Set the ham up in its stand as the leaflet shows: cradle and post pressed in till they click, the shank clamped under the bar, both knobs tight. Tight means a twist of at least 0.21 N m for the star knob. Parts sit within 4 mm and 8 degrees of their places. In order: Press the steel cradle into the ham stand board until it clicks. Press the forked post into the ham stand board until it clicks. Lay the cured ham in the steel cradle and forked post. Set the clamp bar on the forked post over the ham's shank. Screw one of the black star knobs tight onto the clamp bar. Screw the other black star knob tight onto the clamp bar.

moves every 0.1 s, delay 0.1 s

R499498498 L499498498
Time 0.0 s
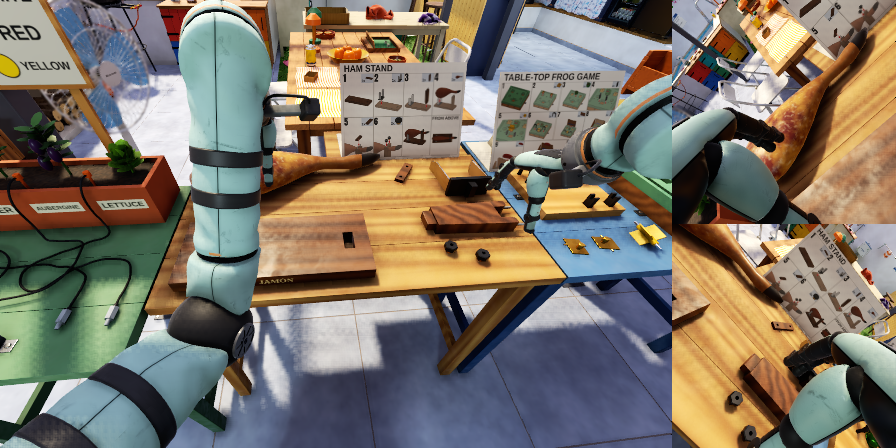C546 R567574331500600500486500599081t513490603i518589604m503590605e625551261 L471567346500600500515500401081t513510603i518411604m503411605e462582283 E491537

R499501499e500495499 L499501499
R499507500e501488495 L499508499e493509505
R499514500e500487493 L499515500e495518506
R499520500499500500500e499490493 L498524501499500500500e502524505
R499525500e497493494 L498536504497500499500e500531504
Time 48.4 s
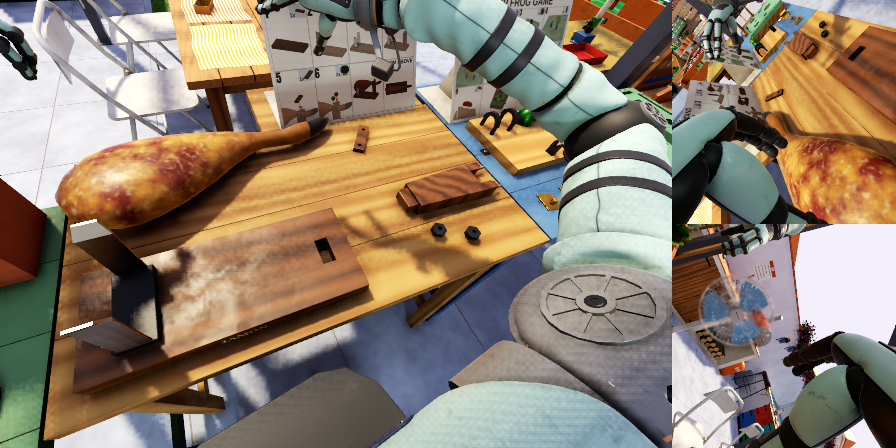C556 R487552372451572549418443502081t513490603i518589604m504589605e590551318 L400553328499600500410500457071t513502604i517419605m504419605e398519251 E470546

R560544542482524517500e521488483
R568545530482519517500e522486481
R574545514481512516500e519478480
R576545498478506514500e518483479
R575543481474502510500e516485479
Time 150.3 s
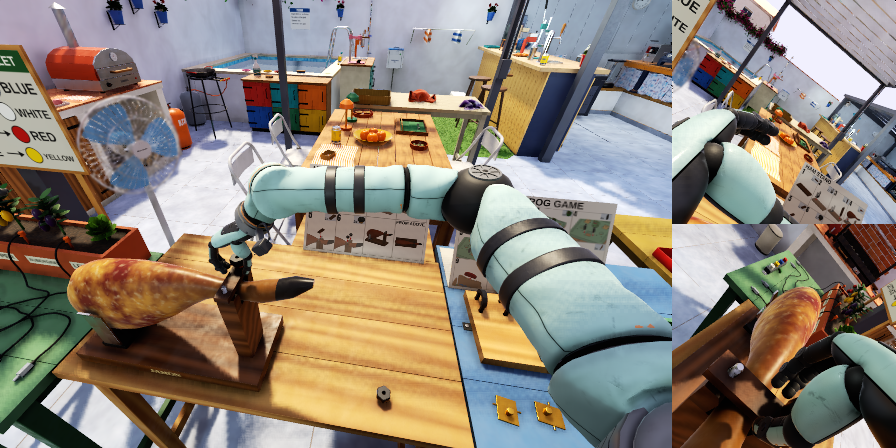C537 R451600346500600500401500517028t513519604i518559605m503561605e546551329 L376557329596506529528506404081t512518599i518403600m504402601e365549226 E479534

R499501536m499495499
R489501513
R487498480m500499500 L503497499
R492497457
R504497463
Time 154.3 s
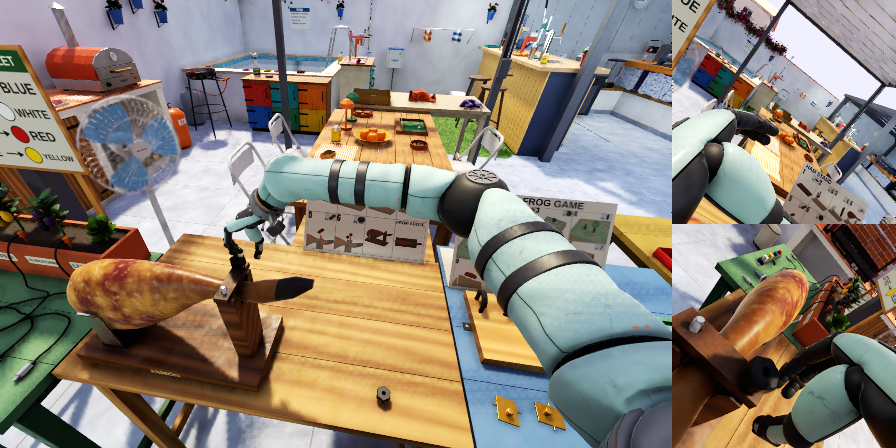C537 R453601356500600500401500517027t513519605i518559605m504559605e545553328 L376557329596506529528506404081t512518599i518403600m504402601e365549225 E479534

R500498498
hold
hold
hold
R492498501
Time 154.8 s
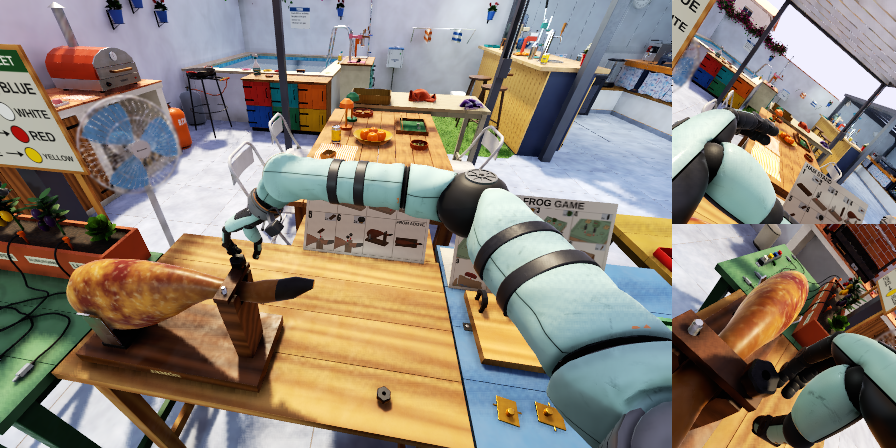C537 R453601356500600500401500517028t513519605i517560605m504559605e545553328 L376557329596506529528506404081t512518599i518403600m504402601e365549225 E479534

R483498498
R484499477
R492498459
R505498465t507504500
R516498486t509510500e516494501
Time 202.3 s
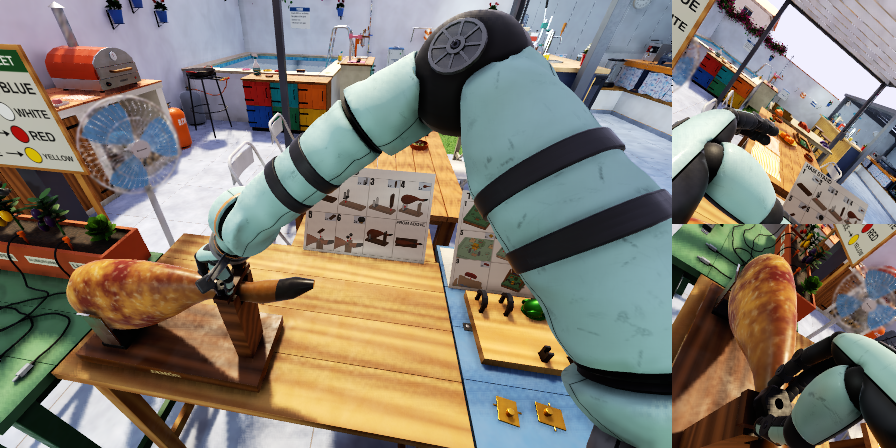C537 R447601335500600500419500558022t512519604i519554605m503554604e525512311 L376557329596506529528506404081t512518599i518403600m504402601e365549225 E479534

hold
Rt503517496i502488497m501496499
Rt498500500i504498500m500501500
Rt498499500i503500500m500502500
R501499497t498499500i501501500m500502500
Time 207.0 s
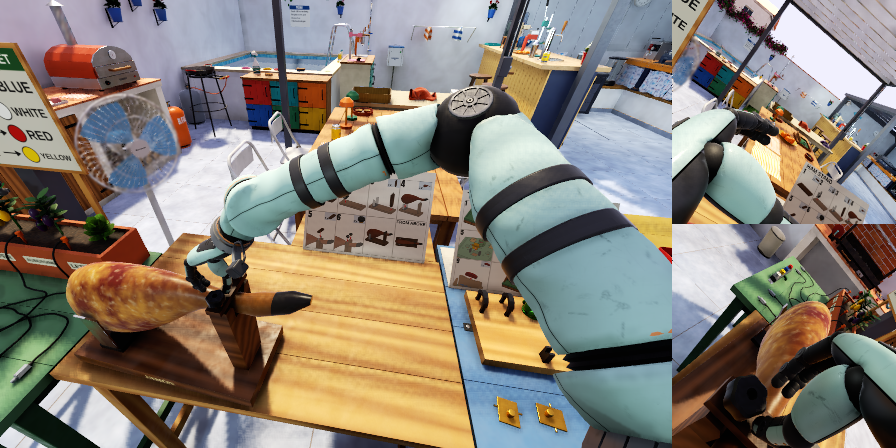C537 R444601331500600500401500516029t509518604i518559605m504560605e533524319 L376557328596506529528506404081t512518599i518403600m504402601e365548223 E479534

R517498517t508505500
R512499541
R500501534t501501500
R487500511
R484498479
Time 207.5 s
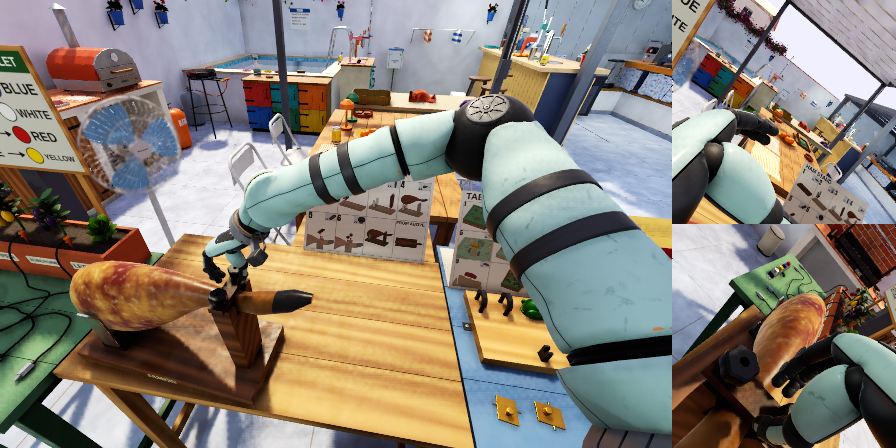C537 R449601340500600500401500516028t513519604i518560605m504560605e539529324 L376557329596506529528506404081t512518599i518403600m504402601e364549225 E479534

R491497456e481473486
R505497464e493474488
R517498486e508489497
R517498517t510504501
R512499540
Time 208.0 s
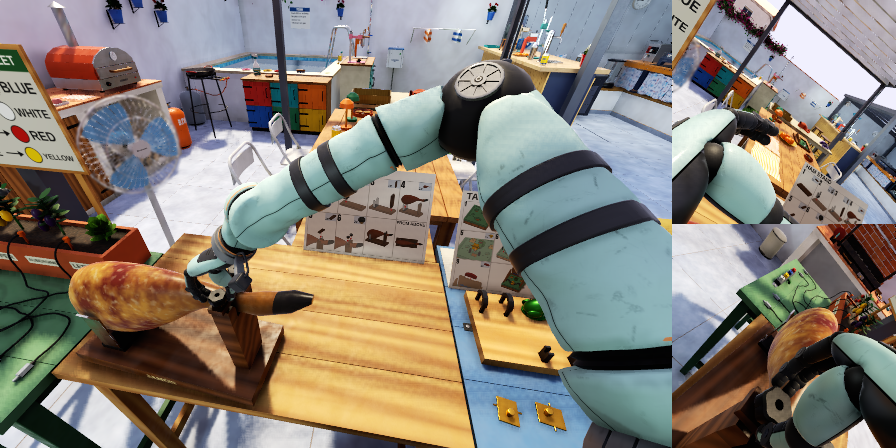C537 R448601328500600500401500516030t510517604i518560605m504560605e535520320 L376557328596506529528506404081t512518599i518403600m504402601e365549225 E479534

R504501531t501501500
R495500509t499500500
R493498490
R496497479
R499497484
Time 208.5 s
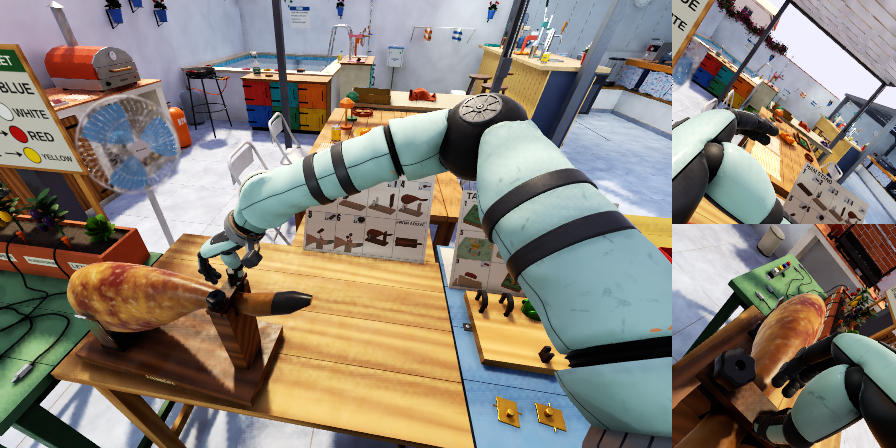C537 R448601337500600500401500516028t513519605i518560605m504560605e537527322 L376557328596506529528506404081t512518599i518403600m504402601e364549224 E479534

hold
R503500500
hold
Rt500497500i500503500m500502500
Rt500496500m500503500
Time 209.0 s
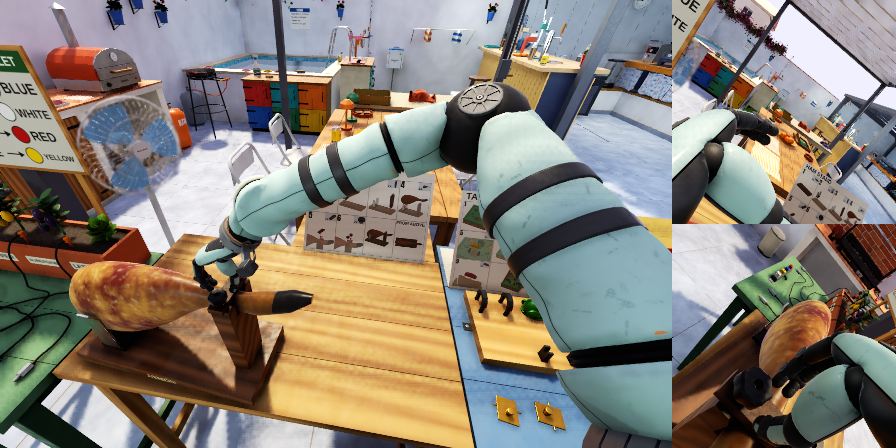C537 R447601334500600500401500516028t513519605i518560605m504560605e536526322 L376557329596506529528506404081t512518599i518403600m504402601e365549225 E479534

Ri500503500
R501498498
R501498498
R502499495
R503499492
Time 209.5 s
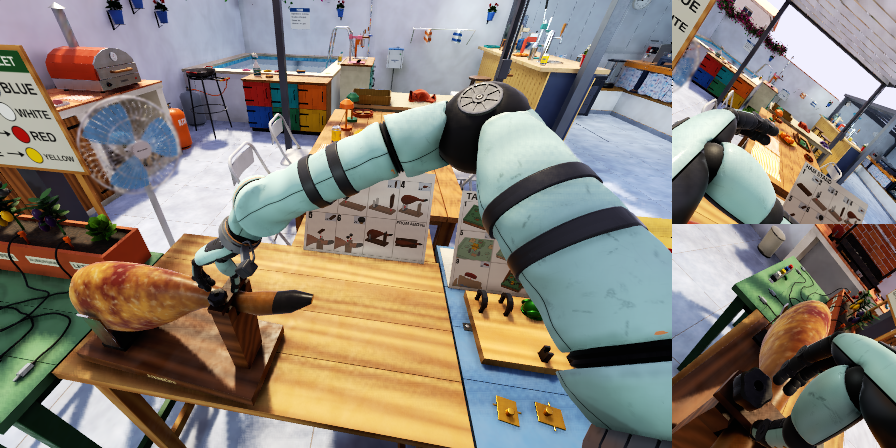C537 R447601334500600500401500516035t513516605i518563605m504563605e536525322 L376557329596506529528506404081t512518599i518403600m504402601e365549225 E479534

R502498490
R501498489500499500500e495495497
R500499490500492500500e502509504
R500499493500485500500e507525511
R501499497500482500500
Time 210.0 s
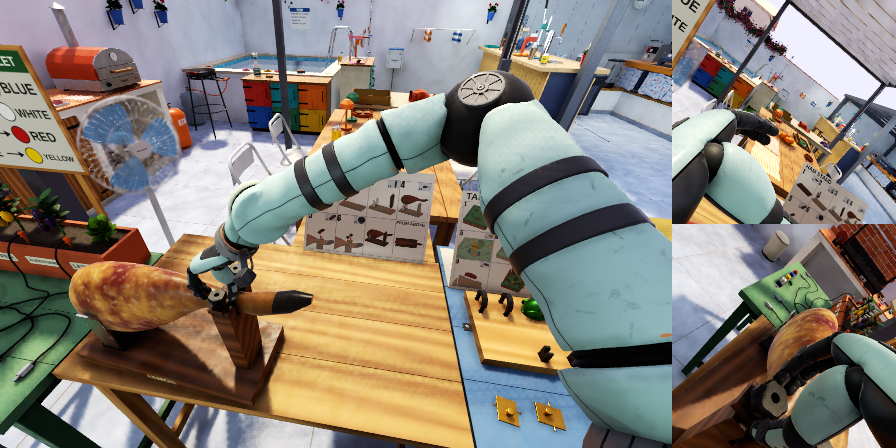C537 R447601329500600500401500511035t513516605i518563605m504563605e536524322 L376557329596506529528506404081t512518599i518403600m504402601e365549225 E479534

R502499499500481500500
R502499500499482500500
R502499499499482500500
R501498498500482501500
R501498499501482501500
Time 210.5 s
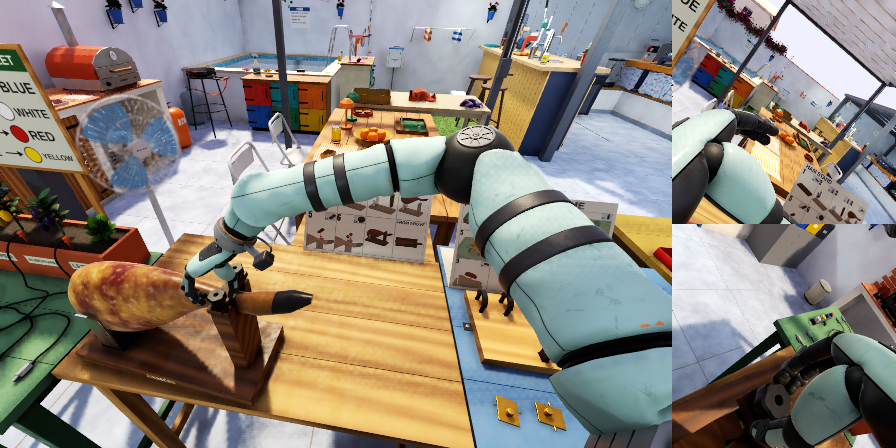C537 R447601328500600499403500476035t513516605i518563605m504563605e539539326 L376557329596506529528506404081t512518599i518403600m504402601e365549225 E479534

R502499500500482500500
R501499499500483500500
R501499499500489500500
hold
hold
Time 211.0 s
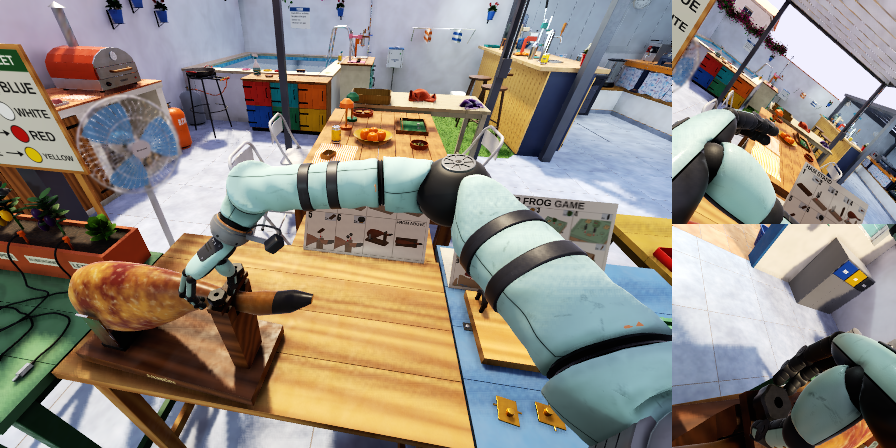C537 R447601328500600500415500448035t513516605i518563605m504563605e536547327 L376557329596506529528506404081t512518599i518403600m504402601e365549225 E479534

hold
Rt500506500i500495500m500495500
Ri500490500m500490500
Rt500506500i500495500m500495500
Rt500500499i500495500m500495500
Rt501510498i500494499m500498499
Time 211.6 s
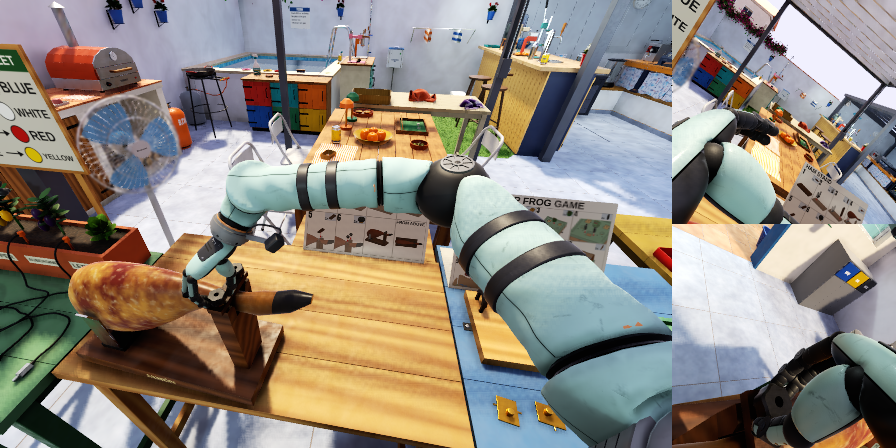C537 R447601328500600500415500448026t513518605i518557606m504556606e536547327 L376557329596506529528506404081t512518599i518403600m504402601e365549225 E479534

Rt503528490i499483494m500492496
Rt505542480i499474488m500487494
Rt506544476i499472486m500486494
Rt507544476i499471486m501485494
hold
Rt507543477
Rt506540480i498474488m500487495
Rt505536483i498477490m500489495
R502498499500504500500t505532487i498480492m500490496
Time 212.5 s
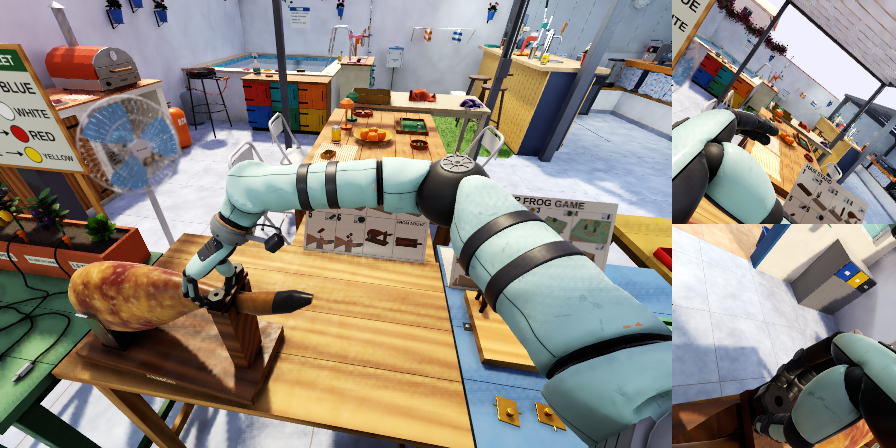C537 R447601328500600500415500448022t512521604i519556605m504555605e536547327 L376557329596506529528506404081t512518599i518403600m504402601e365549225 E479534

R502498499500512500500t504529489i497482493m501491497e504490500
R501498499500518500500t505528490m501492497
R501498499500519500500t505527491i498483494
R501498499500515501500t506527491i499484494m500492497
Rt507528490i499483494m500491496
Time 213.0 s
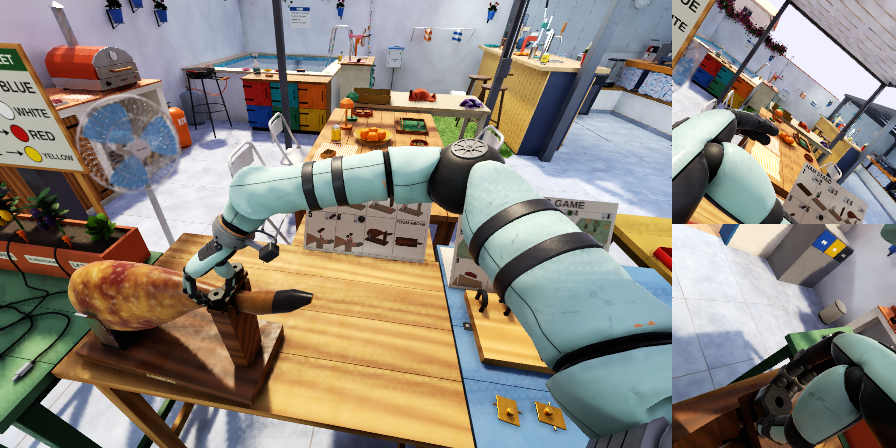C537 R447600328500600500405500469023t510520604i518556605m504556605e539541327 L376556328596506529528506404081t512518599i518403600m504402601e365548225 E479534

Rt509531488i499482493m500490496
R501498500t509534486i499480492m500488495
Rt508537484i498478491m500487495
R501498500500505500500t508539482i497476490
R501498500500513500500t508538482
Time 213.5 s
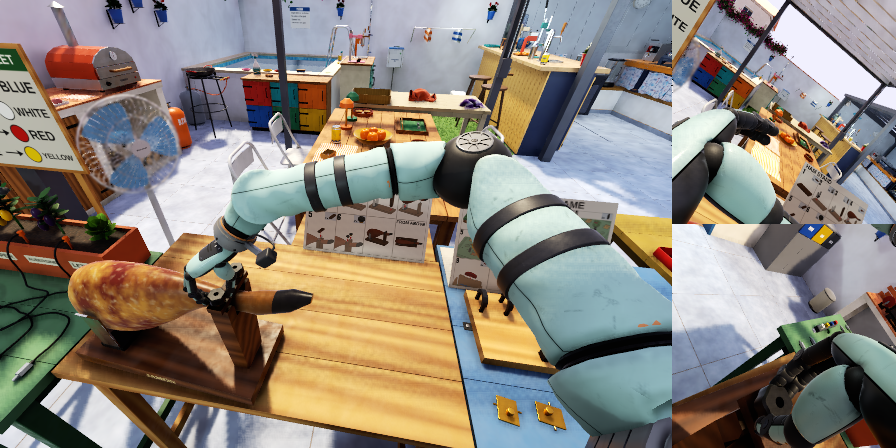C537 R447600328500600499403500476023t511520604i516555605m504556605e539540326 L376556329596506529528506404081t512518599i518403600m504402601e365549225 E479534

R501498500500518500500i500477490e497476494
R501498499500519500500t507534485i495480491m500489495
R501498498500514500500t507531487i492482492m500490496
R501498497500507500500t508529489m500491497
R501498499t510527490i497483493m501492497
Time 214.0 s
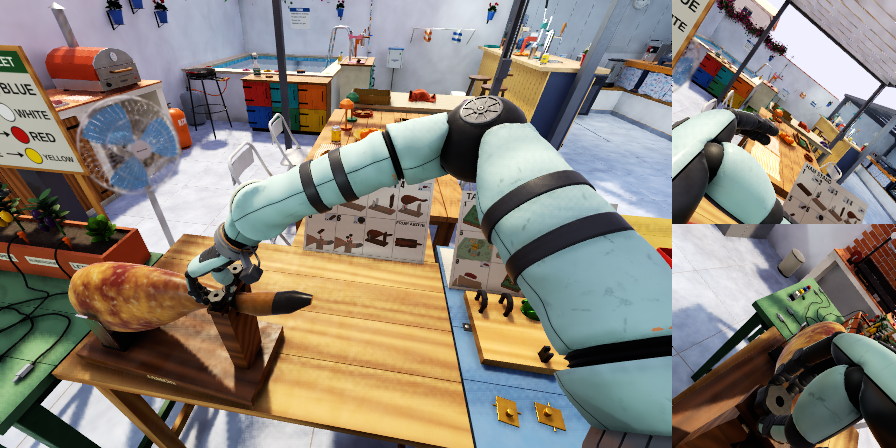C537 R447601329500600499400500503022t510521604i518555605m503555605e538529324 L376557329596506529528506404081t512518599i518403600m504402601e365549225 E479534

Ri499483494
Rt510526491i500484495
R501498500501504500500t509525491
R501498499501511500500t509526491i498483494
R500498498500516500500t509527490i497482493e482470483
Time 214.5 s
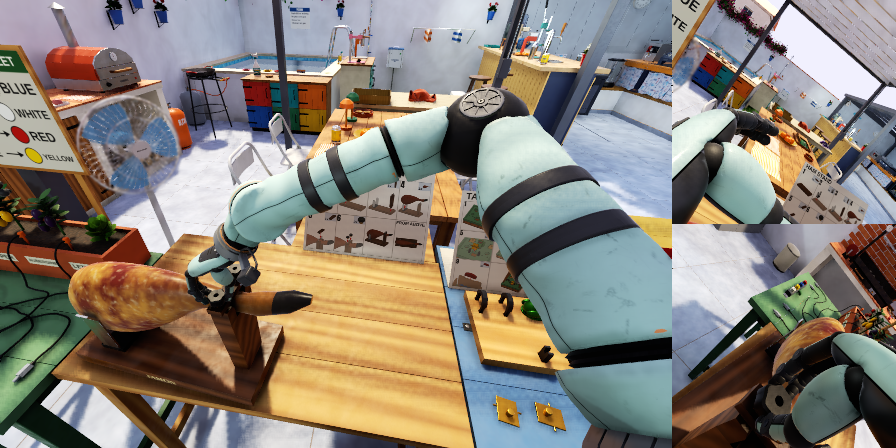C537 R447601329500600500400500508022t511521604i520556606m503555605e537527322 L376557329596506529528506404081t512518599i518403600m504402601e364549225 E479534

R500498499500516500500t509528489i497481492m501491496
R501498500500512500500t509530488m501490496
Rt510532487i499481492
Rt511534486i499480492m501489496
R502498500t511535485i499479492
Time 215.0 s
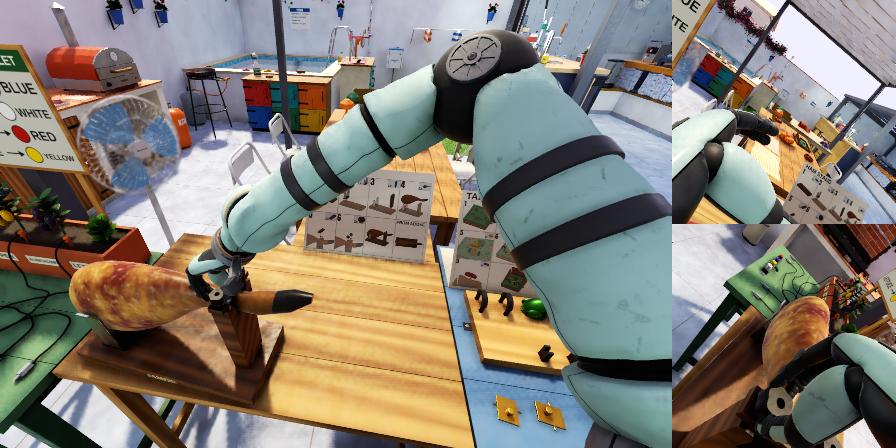C537 R447601329500600500404500527022t511520604i518555605m503556605e530515316 L376557329596506529528506404081t512518599i518403600m504402601e365549225 E479534

Ri498479491
R501498500500505500500t510533485m500489495
R501498500500512499500t510532486i498479491e487489489
R502498500501512499500i500480492
R502498500501506500500
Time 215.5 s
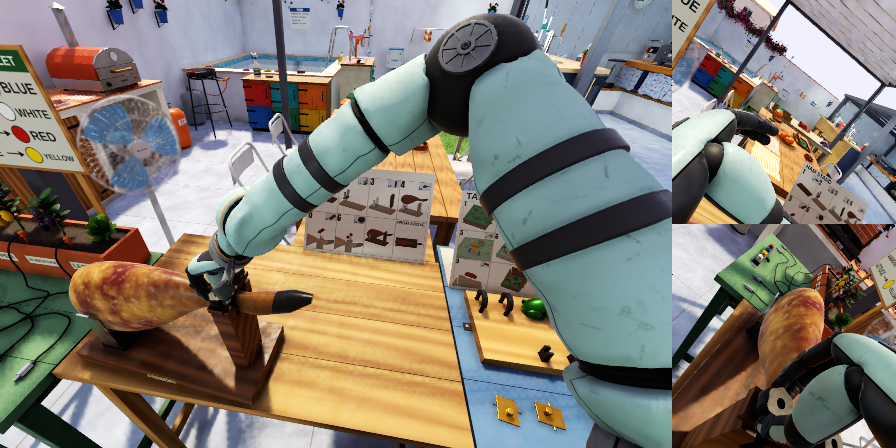C537 R447601329500600500407501536023t511520604i515556605m502555605e527512313 L376557329596506529528506404081t512518599i518403600m504402601e365549225 E479534

Rt511534485i502479492m501490496
R502498499
hold
R501498498500505500500t509533486i498478491
R501498498500513500500e494498496
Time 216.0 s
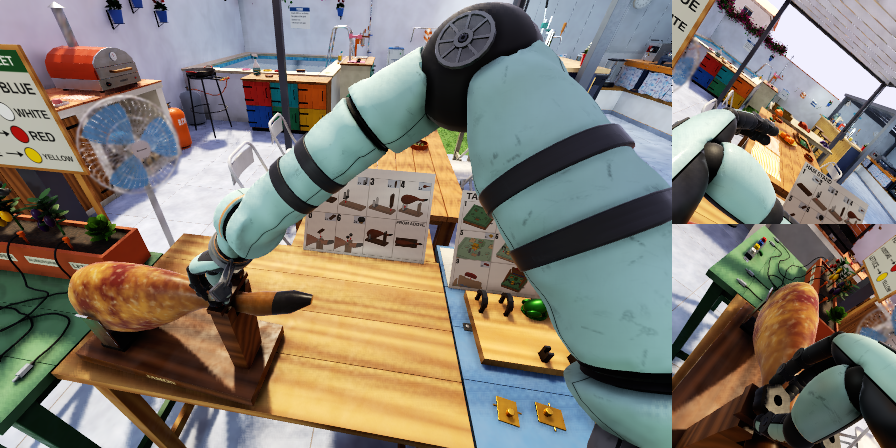C537 R447601329500600500408500540022t513521604i519556605m503555605e526511311 L376557329596506529528506404081t512518599i518403600m504402601e365549225 E479534

R501498498500518500500
R501498498500520500500
R501498499500516500500t513532487i499479492
hold
R501498498501503500500t515531487i499480492m501491496
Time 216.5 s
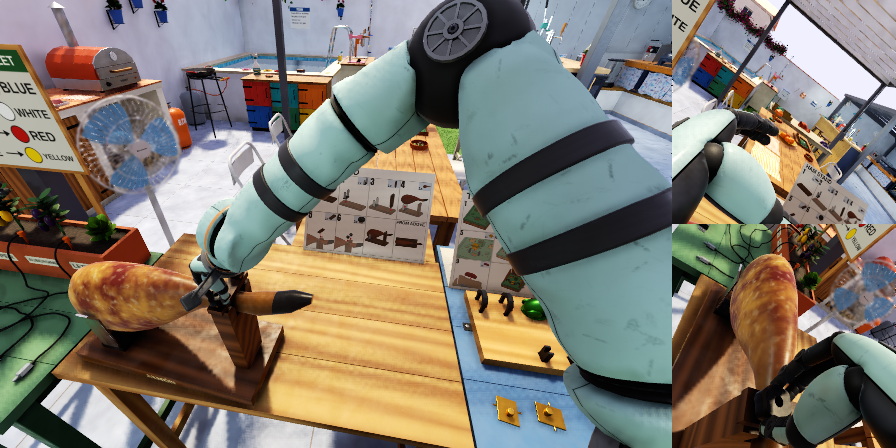C537 R447601329500600499423500563022t508521604i517556605m503555605e522509309 L376557329596506529528506404081t512518599i518403600m504402601e365549225 E479534

Ri500480493m501491497
R502498499500501500500t516531488i500481493
Rt509516496i500490497m500495498
R501498498t499500500i499500500m499500500
Rt499499500i499501500m500501500
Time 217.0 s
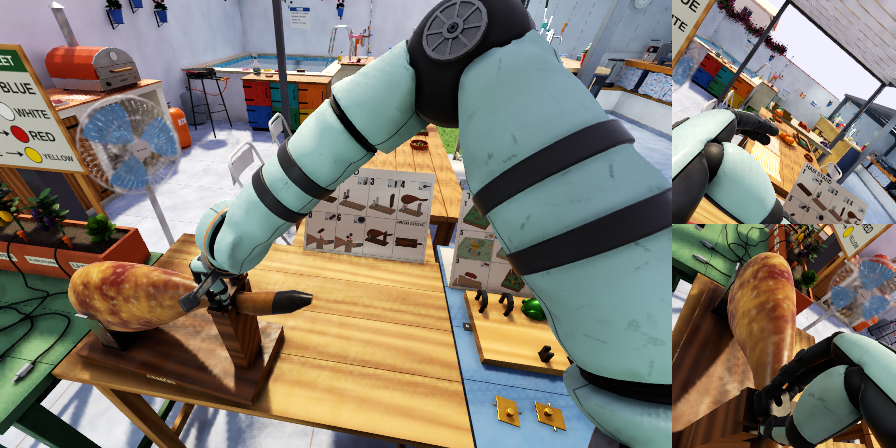C537 R447601329500600500423500564023t508521604i518556605m503555605e522509308 L376557329596506529528506404081t512518599i518403600m504402601e365549225 E479534

Rt501498500i499502500m500502500
Rt502498500i499502500m500502500
Rt502498500i499502500m500502500
Rt503492500i500509500m500509500
Rt504493500i501509500m501510500
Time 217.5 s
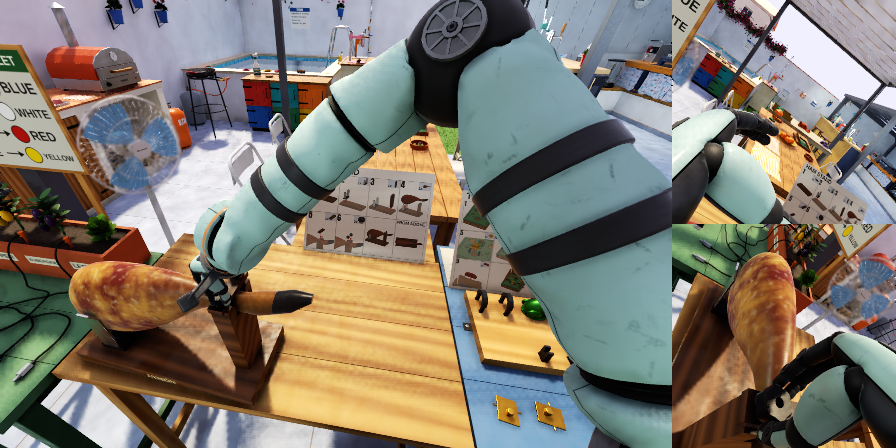C537 R447601329500600500424500564030t508517604i516560605m503559605e522509308 L376557329596506529528506404081t512518599i518403600m504402601e365549225 E479534

Rt504495500i501506500m501506500
Rt503499500i501501500
hold
hold
R502497499
R502495499
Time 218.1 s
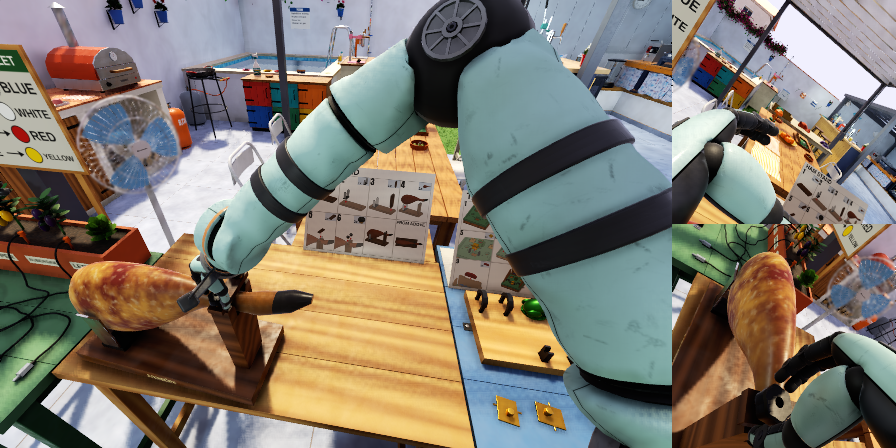C537 R447601329500600500424500565042t512512604i518567606m504567605e522509308 L376557329596506529528506404081t512518599i518403600m504402601e365549225 E479534

R502490499
R502481499
R507471496
R515463491
R524460485
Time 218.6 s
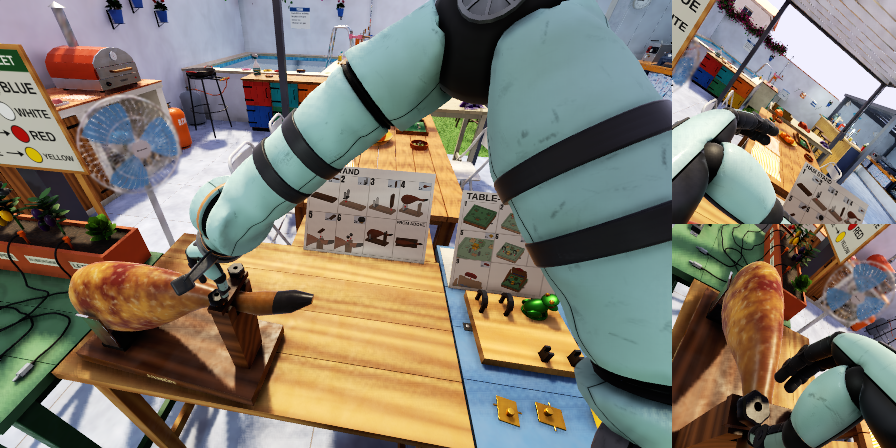C537 R449591328500600500424500565042t512512604i518567606m504567605e525503305 L376557329596506529528506404081t512518599i518403600m504402601e365549225 E479534

R532462479e533473482
R531470480e531478483
R524479485e523487489
R514488491
R506495496
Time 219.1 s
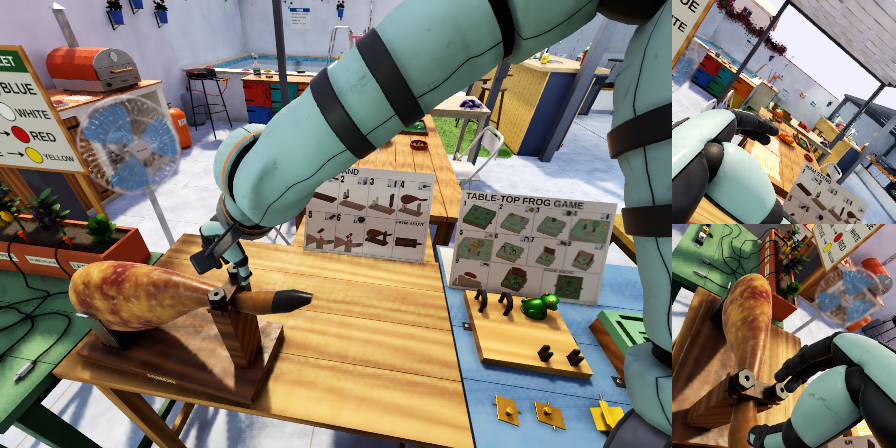C537 R462575319499600500424499564042t512512604i518567606m504567605e541491297 L376556329596506529528506404081t512518599i518403600m504402601e364549226 E479534

R502499499
hold
hold
hold
hold
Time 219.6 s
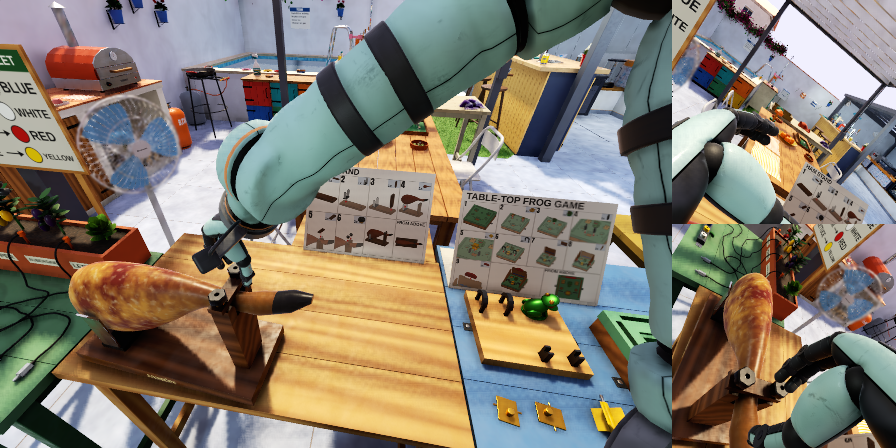C537 R462574319500600500424500565042t512512604i518567606m504567605e543490296 L376557329596506529528506404081t512518599i518403600m504402601e365549225 E479534

hold
hold
hold
hold
hold
hold
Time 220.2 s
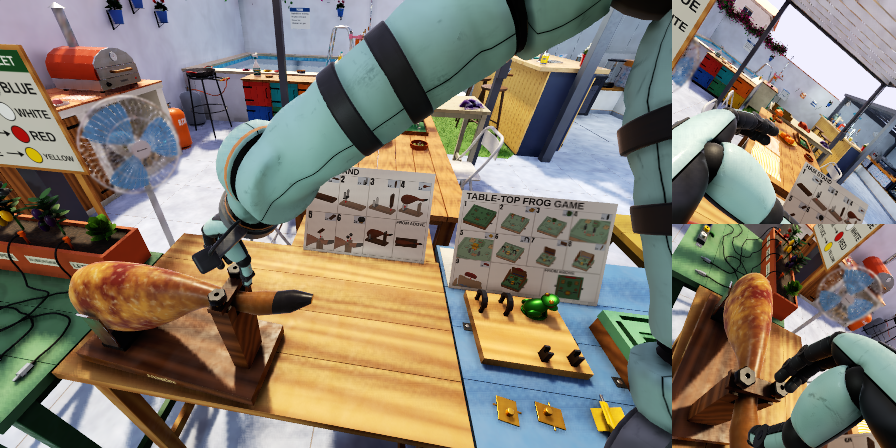C537 R462574319500600500424500565042t512512604i518567606m504567605e543490296 L376557329596506529528506404081t512518599i518403600m504402601e365549225 E479534

hold
hold
hold
hold
hold
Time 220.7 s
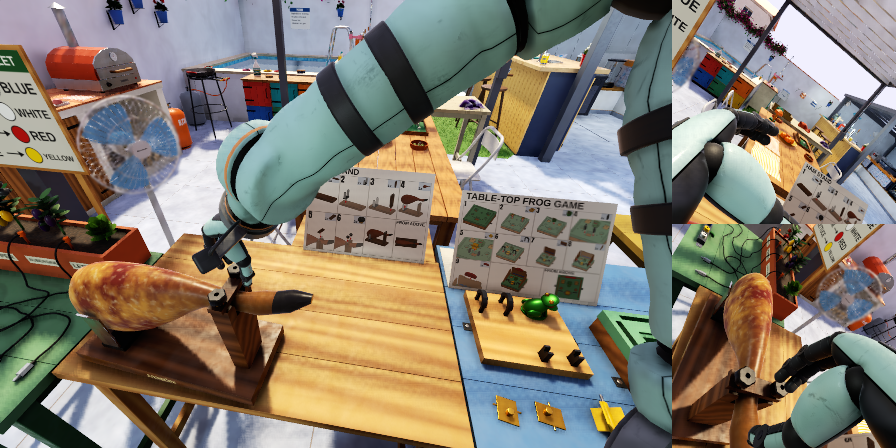C537 R462574319500600500424500565042t512512604i518567606m504567605e543490296 L376557329596506529528506404081t512518599i518403600m504402601e365549225 E479534

done
